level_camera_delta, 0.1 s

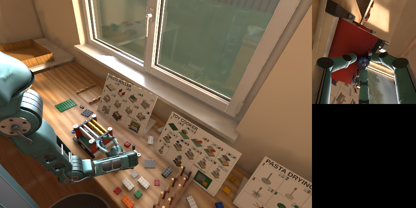R -228 819 599, -77 0 63, 4 -100 5, 36, tips 0 -27 152, 23 13 153, -23 13 153. Base. Camera 918, 6 64 76, 99 -10 0

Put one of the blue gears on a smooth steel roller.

R515499492500499497498t500502500i499499500m501499500 B500500500
